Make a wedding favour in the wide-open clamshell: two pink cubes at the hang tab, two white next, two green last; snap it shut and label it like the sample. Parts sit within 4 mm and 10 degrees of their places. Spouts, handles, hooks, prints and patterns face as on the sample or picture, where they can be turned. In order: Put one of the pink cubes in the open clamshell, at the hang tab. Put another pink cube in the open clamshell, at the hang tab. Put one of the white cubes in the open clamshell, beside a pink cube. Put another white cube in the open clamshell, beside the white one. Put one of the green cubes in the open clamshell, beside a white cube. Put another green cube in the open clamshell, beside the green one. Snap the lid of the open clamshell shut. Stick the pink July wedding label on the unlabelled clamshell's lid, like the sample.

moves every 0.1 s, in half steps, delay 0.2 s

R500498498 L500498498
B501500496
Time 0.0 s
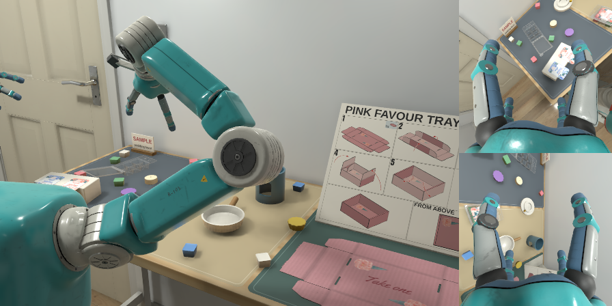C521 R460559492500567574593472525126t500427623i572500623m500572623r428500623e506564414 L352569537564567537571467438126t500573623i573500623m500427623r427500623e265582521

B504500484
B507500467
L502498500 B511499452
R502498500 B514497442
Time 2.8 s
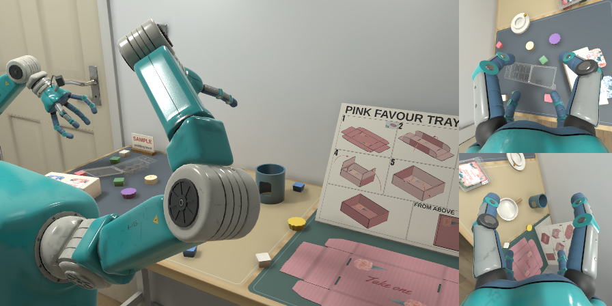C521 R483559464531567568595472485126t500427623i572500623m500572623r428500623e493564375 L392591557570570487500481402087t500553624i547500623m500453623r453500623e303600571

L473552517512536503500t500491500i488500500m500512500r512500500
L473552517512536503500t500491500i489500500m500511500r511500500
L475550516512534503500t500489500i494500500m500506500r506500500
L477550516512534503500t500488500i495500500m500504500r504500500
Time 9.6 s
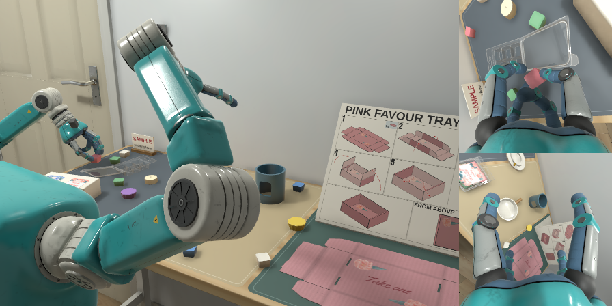C521 R483559464531567568595472485126t500427623i572500623m500572623r428500623e493564375 L395620571559580490484500401024t500518622i528500623m500481624r517500579e303618570

L543494512500462500500
L543494510502462500500
L543494510502462500500
L545492510500462500500
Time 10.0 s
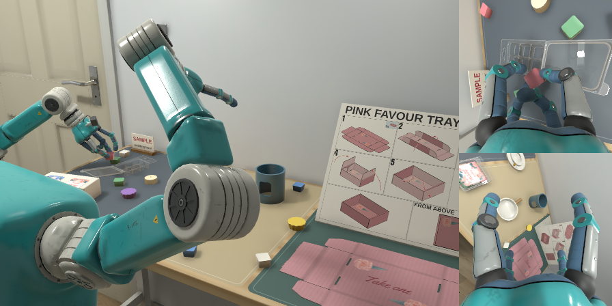C521 R483559464531567568595472485126t500427623i572500623m500572623r428500623e493564375 L405619574560580507512500401024t500518622i528500623m500481624r517500579e311615573

L543492510500462498500
L543494512500462498500
L543494512500462500500
L545494510502462500500
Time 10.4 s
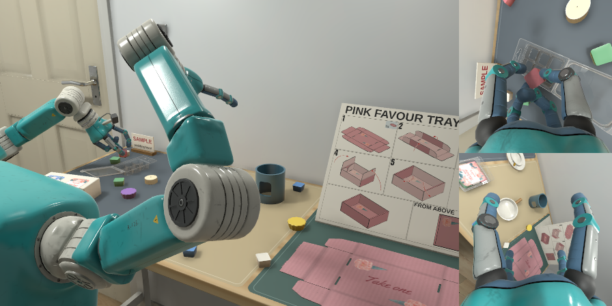C521 R483559464531567568595472485126t500427623i572500623m500572623r428500623e493564375 L415618577556580524540500408024t500518622i528500623m500481624r517500579e322612575

L543496510502462500500
L537502509500466500500
L531508507500472500500
L520512504502480500500
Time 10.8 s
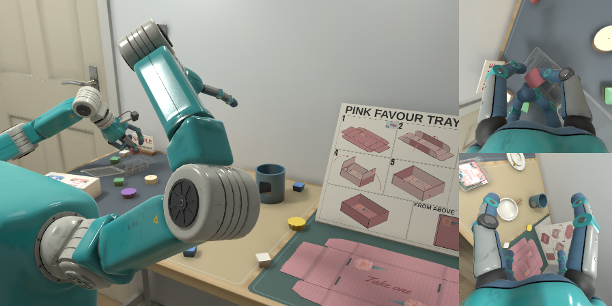C521 R483559464531567568595472485126t500427623i572500623m500572623r428500623e493564375 L424618580546580539564500423024t500518622i528500623m500481624r517500579e336610575

L508514501502488500500
L502510500
hold
hold
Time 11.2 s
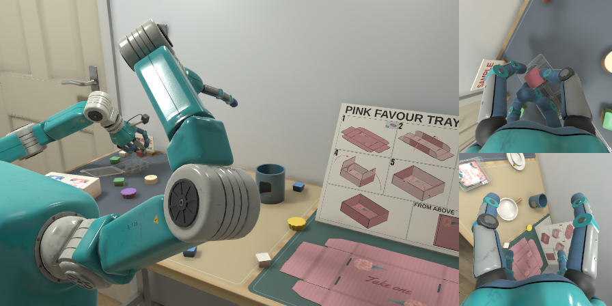C521 R483559464531567568595472485126t500427623i572500623m500572623r428500623e493564375 L428622581541580545574500432024t500518622i528500623m500481624r517500579e343610574

hold
L498498498
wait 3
L500502496
L501508494500498500500
L501510494
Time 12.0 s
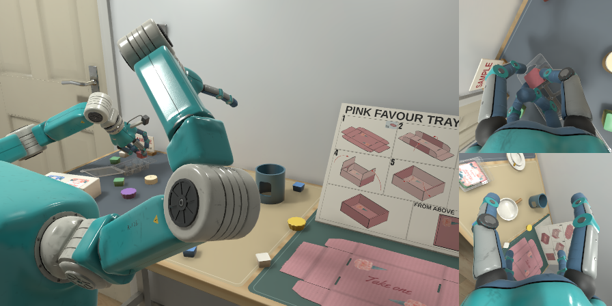C521 R483559464531567568595472485126t500427623i572500623m500572623r428500623e493564375 L428622581541580545574500432024t500518622i528500623m500481624r517500579e343610574

L501510494
L499510494
L500512496
L500512498
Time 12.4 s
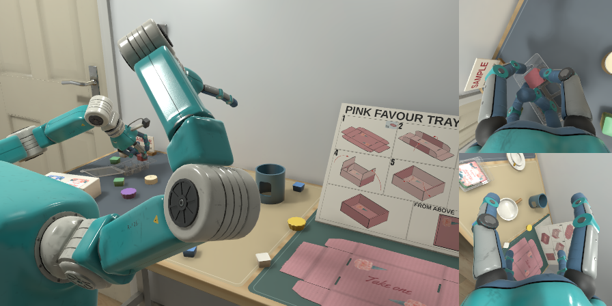C521 R483559464531567568595472485126t500427623i572500623m500572623r428500623e493564375 L428624580540580545574500433024t500518622i528500623m500481624r517500579e343611573

L500510498
hold
hold
hold
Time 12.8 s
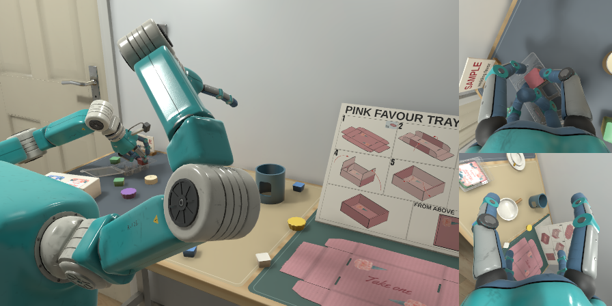C521 R483559464531567568595472485126t500427623i572500623m500572623r428500623e493564375 L428627580540580545574500433024t500518622i528500623m500481624r517500579e343613573

Lt500513500m500492500
Lt500513499m500493499
Lt500512498m500493499
Lt500506500m500492500
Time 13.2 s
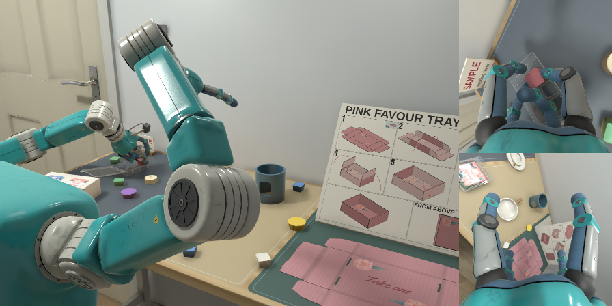C521 R483559464531567568595472485126t500427623i572500623m500572623r428500623e493564375 L428628580540580545574500433030t500523622i528500623m500479623r517500579e343613573

Lt500500501m500496500
Lt500498502
hold
Lt500498501
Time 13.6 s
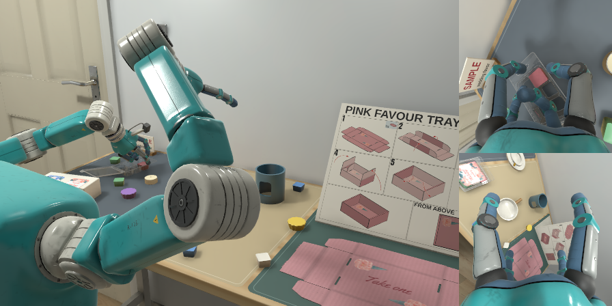C521 R483559464531567568595472485126t500427623i572500623m500572623r428500623e493564375 L428628580540580545574500433046t500531622i528500623m500472623r517500579e343613573

hold
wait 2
L500474500500504500500
L506452501500508500500
L532444503500518500500e526476496
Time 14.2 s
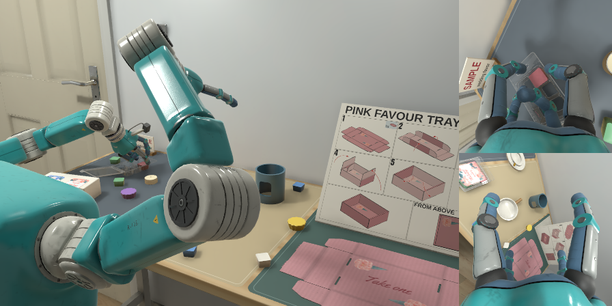C521 R483559464531567568595472485126t500427623i572500623m500572623r428500623e493564375 L428627580540580545574500433043t500528623i528500623m500471623r517500579e343613573

L561454506500530502500
L584472512500536502500
L594490513500536500500
L596498513500536500500
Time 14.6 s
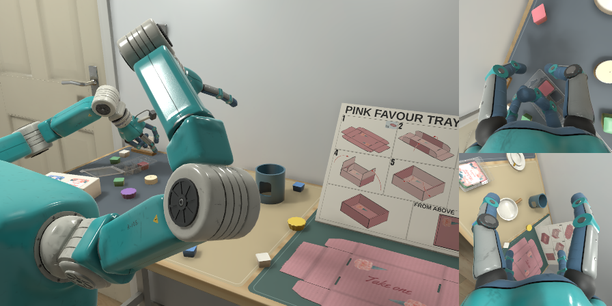C521 R483559464531567568595472485126t500427623i572500623m500572623r428500623e493564375 L438617581547580537562501421043t500528623i528500623m500471623r517500579e348608572

L593500511500534500500
L583504510500530500500
L567508510500524500500
L545514508500518500500
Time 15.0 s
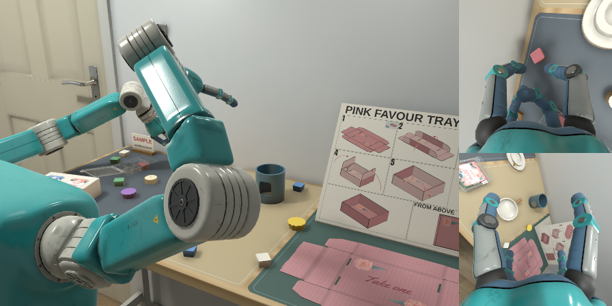C521 R483559464531567568595472485126t500427623i572500623m500572623r428500623e493564375 L458618584554581523539500408043t500528623i528500623m500471623r517500579e362604567

L522516502500512500500
L508510501
hold
L498498498
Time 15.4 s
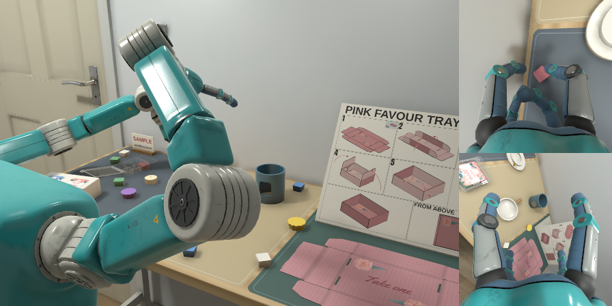C521 R483559464531567568595472485126t500427623i572500623m500572623r428500623e493564375 L467621585556581516528500404043t500528623i528500623m500471623r517500579e371603562

hold
L498498500
hold
hold
hold
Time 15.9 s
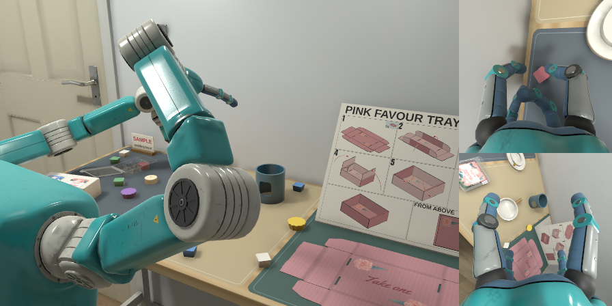C521 R483559464531567568595472485126t500427623i572500623m500572623r428500623e493564375 L467622585556581516528500404043t500528623i528500623m500471623r517500579e371603562

L500510500
L502524502500502498500
L504532504
L504534504
L502528500
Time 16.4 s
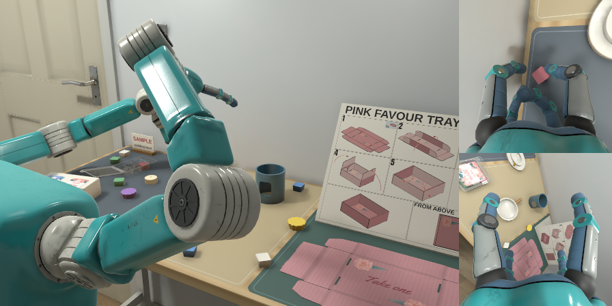C521 R483559464531567568595472485126t500427623i572500623m500572623r428500623e493564375 L467624586557581516528500404043t500528623i528500623m500471623r517500579e371605563

L500518500
L498508498
L498502498
hold
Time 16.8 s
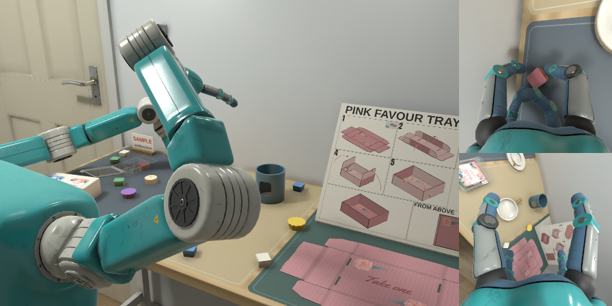C521 R483559464531567568595472485126t500427623i572500623m500572623r428500623e493564375 L468631586557581516527500404043t500528623i528500623m500471623r517500579e370609563

hold
Lt500492500m500509500
Lt500490500m500508501
Lm500509500
hold
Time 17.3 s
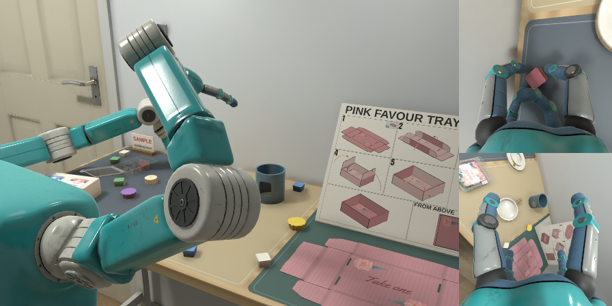C521 R483559464531567568595472485126t500427623i572500623m500572623r428500623e493564375 L468631586557581516527500404041t500527623i528500623m500473623r517500579e370609563

hold
Lm500504499
Lt500498500m500506499
Lm500507499
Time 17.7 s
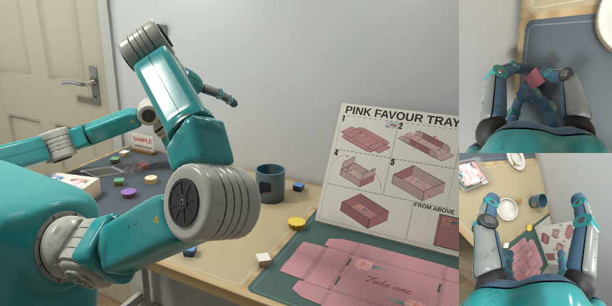C521 R483559464531567568595472485126t500427623i572500623m500572623r428500623e493564375 L468631586557581516527500404026t500519623i528500623m500480624r517500579e370609563

Lt500496499m500508498
Lt500495498
Lt500494497m500507497
hold
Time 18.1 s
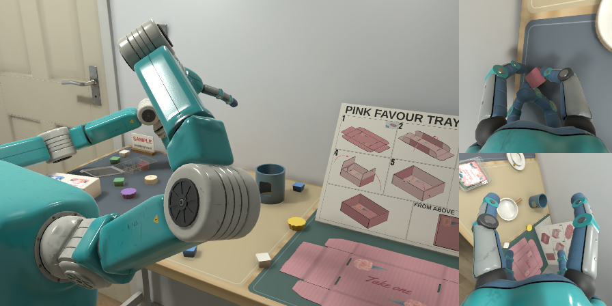C521 R483559464531567568595472485126t500427623i572500623m500572623r428500623e493564375 L468631586557581516527500404025t500520624i528500623m500482624r517500579e370609563

L500494498
L498476498
L492456499500496500500
L468448499502486500500e481486514
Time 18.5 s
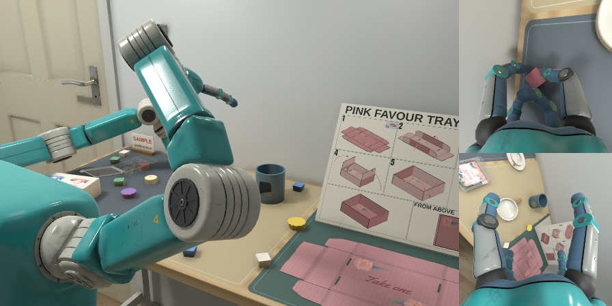C521 R483559464531567568595472485126t500427623i572500623m500572623r428500623e493564375 L468631586557581516527500404024t500519623i528500623m500482624r517500579e370609563

L442450499502476500500e458494526
L422468499500472500500e443504532
L409480499498470500500
L405488497500470500500
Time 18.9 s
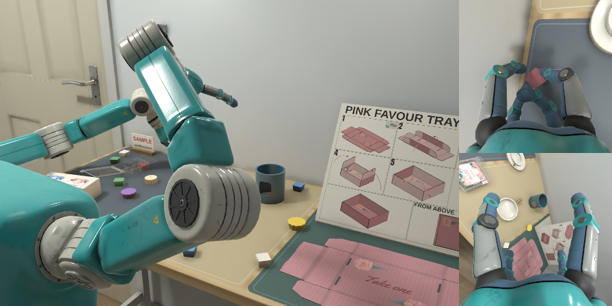C521 R483559464531567568595472485126t500427623i572500623m500572623r428500623e493564375 L462622586555581522536501407024t500519623i528500623m500482624r517500579e366606565

L405492499500470500500
L409492499500470500500
L413492498498472502500
L423496497498474502500
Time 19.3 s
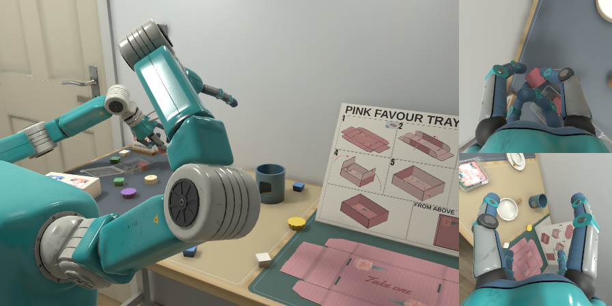C521 R483559464531567568595472485126t500427623i572500623m500572623r428500623e493564375 L441619586549580534556500417024t500519623i528500623m500482624r517500579e350608572

L438504498500478500500
L462514500500486500500
L480518500500492500500
L494512499
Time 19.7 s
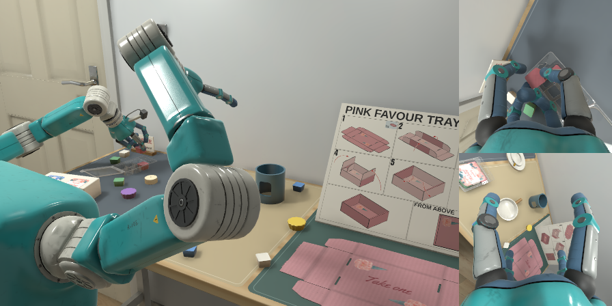C521 R483559464531567568595472485126t500427623i572500623m500572623r428500623e493564375 L425619586542580542571500430024t500519623i528500623m500482624r517500579e339608574

L498504498500500502500
L500498498
hold
hold
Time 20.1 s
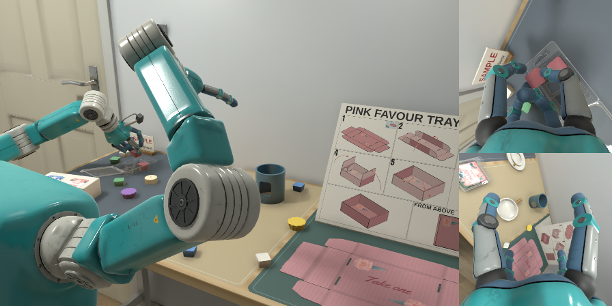C521 R483559464531567568595472485126t500427623i572500623m500572623r428500623e493564375 L422622586540581544574500432024t500519623i528500623m500482624r517500579e337610574

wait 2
L500504498
L502510496
L502514496
L500512496
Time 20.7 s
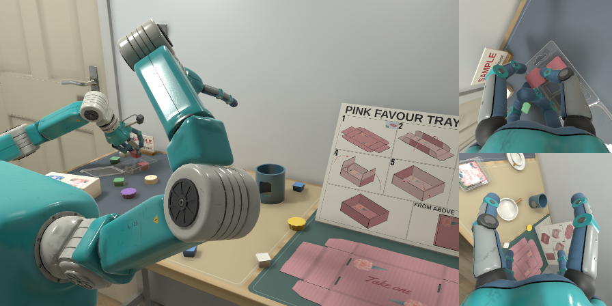C521 R483559464531567568595472485126t500427623i572500623m500572623r428500623e493564375 L422623586539581544574501432024t500519623i528500623m500482624r517500579e337610574

L500512498
L500512500
hold
L498500498
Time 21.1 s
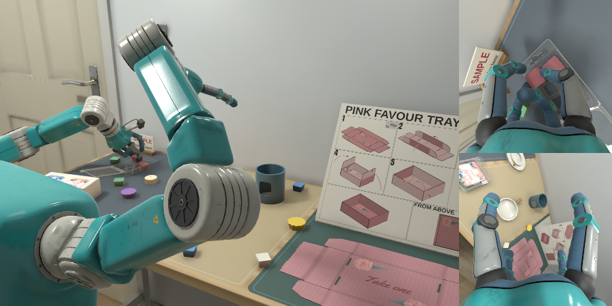C521 R483559464531567568595472485126t500427623i572500623m500572623r428500623e493564375 L423627586539581544574501432024t500519623i528500623m500482624r517500579e337612574

hold
hold
Lt500510500m500491500
Lt500513499m500493499
Lt500511497m500493499
